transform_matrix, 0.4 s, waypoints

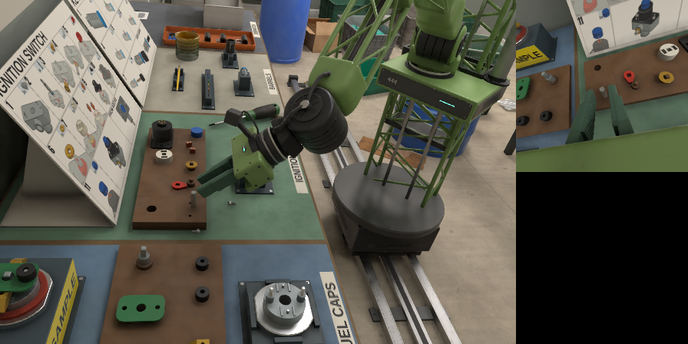R 1162 61 65, 61 -51 -61, -64 -77 0, 22. Base. Camera 1558 520 559, -62 -51 -59, -69 71 11
matrix: 0.472 -0.640 0.606 1.162 -0.392 -0.769 -0.505 0.061 0.789 0.001 -0.614 0.065; gripper: 0.022
base: 0.000 0.000 0.000

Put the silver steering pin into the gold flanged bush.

matrix: 0.472 -0.640 0.606 1.176 -0.399 -0.768 -0.500 0.050 0.786 -0.005 -0.618 0.050
